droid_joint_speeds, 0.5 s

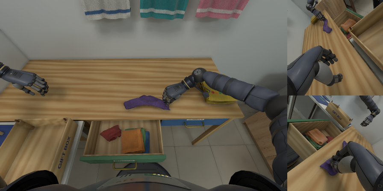R joints 62 43 -84 78 126 -66 -92, 482 -140 826, -8 22 -97, -31 92 24, 0, tips 15 44 124, 23 52 126, 2 50 126, -12 47 122, -27 49 109. L joints 59 66 -52 50 111 -100 -106, 477 535 928, 0 -1 -100, -1 100 -1, 40, tips 15 -19 124, 21 -74 125, 4 -74 125, -12 -75 122, -27 -77 109. Torso joints 703. Base. Head 0 54. Camera 123 0 1404, 58 0 -81, 0 -100 0

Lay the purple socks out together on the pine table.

[-0.02, 0.01, 0.01, 0.00, 0.01, 0.02, 0.00, 1.00, 0.000, 0.000, 0.000, 0.000, 0.000, 0.000, 0.000, 0.000, 0.000, 0.000, 0.000, 0.000, 0.000, 0.000, 0.000, 0.00, 0.00, 0.00, 0.00, 0.00, 0.00, 0.00, 0.58, 0.000, 0.000, 0.000, 0.000, 0.000, 0.000, 0.000, 0.000, 0.000, 0.000, 0.000, 0.000, 0.000, 0.000, 0.000, 0.000, 0.000, 0.000, 0.000, 0.00, 0.00]
